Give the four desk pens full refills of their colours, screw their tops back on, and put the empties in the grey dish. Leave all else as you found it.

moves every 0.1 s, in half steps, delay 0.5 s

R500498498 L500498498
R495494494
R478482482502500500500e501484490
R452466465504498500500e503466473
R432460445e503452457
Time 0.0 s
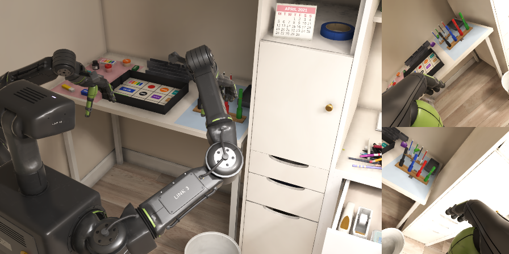C533 R518670550500600500556500583096t515488623i521606624m504606625r487607622l472604602e519663467 L424686575500600500444500417096t515512623i521394624m504394625r487393622l472396602e341669560

R426466434500500500500e499448456
R441480438496502502500e498458462
R463492460e497474476
R486498483e499488490
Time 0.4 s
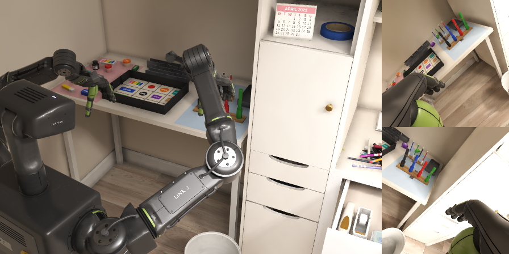C533 R513667547501600501556499583096t515488623i521606624m504606625r487607622l472604602e519659464 L424686575499600500444500417096t515512623i521394624m504394625r487393622l472396602e341669560

hold
hold
R500498496
hold
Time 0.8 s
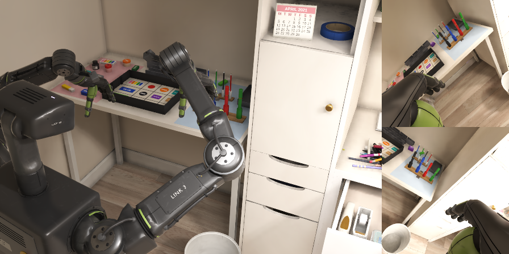C533 R500662535500600501556499583096t515488623i521606624m504606625r487607622l472604602e519651456 L423686574500600500444500417096t515512623i521394624m504394625r487393622l472396602e341670560

Rr500499500
Ri501500500m501500500r500480501l501492504
Ri502500500m502500500r501448487l503463506
Ri502500500r502439457l507440486
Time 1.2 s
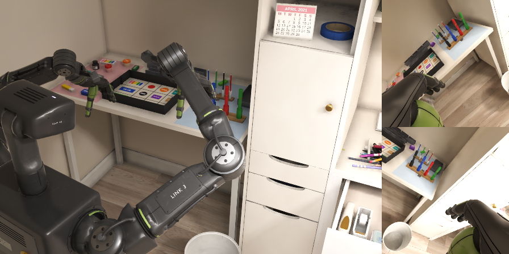C533 R500662535500600500556500583096t515488623i521606624m504606625r487607622l472604602e519650455 L424686575499600500444500417096t515512623i521394624m504394625r487393622l472396602e341670560

Rr502461448l506449460
Rr502488463l506477456
Rr501499489l501497473
Rr500500498l500500490
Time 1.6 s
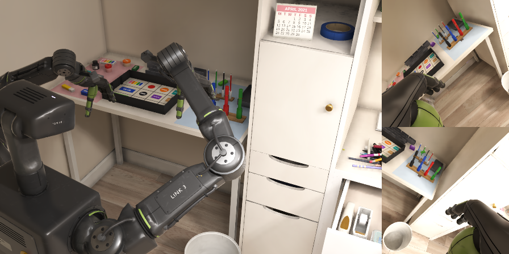C533 R500662535500600500556500583096t515488623i522605624m505606625r488579621l473589608e519650455 L424686575500600500444500417096t515512623i521394624m504394625r487393622l472396602e341670560

Rr500500498l500500496
Li499500500m500507500r500502500
Rr500500498 Li497500500m500533494r500520501l501508504
Li495500500m501555473r501551487l503537506
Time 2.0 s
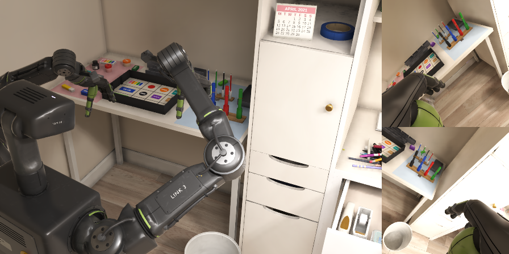C533 R500662535500600500556500583096t515488623i523606624m506606625r490540569l479539564e519650455 L424686575500600500444500417096t515512623i521394624m504394625r487393622l472396602e341670560

Rr500500499 Lm502549457r502561457l507560486
Li497500500m502525462r502539448l506551460
Lm501507480r502513465l507523456
Lm500502493r501501486l501504475
